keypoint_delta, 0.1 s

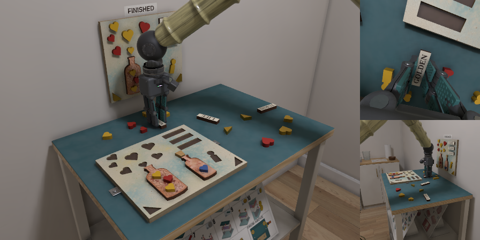R -84 449 854, 0 100 0, -77 0 -64, 19. Base. Camera 477, -1 47 88, 100 2 0

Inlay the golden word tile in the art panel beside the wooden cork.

R501483499496501496506501503 B500500500
